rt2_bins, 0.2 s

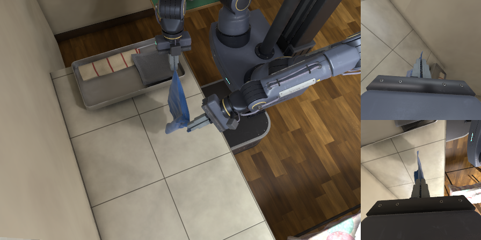R 447 50 312, 5 31 -95, -99 17 0, 2. L 478 278 306, 80 -9 -59, 36 -71 60, 3. Base. Camera 714 575 1230, -21 -33 -92, -92 39 7

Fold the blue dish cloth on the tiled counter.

0 130 128 128 128 128 136 255 122 129 128 133 107 123 241 128 128 128
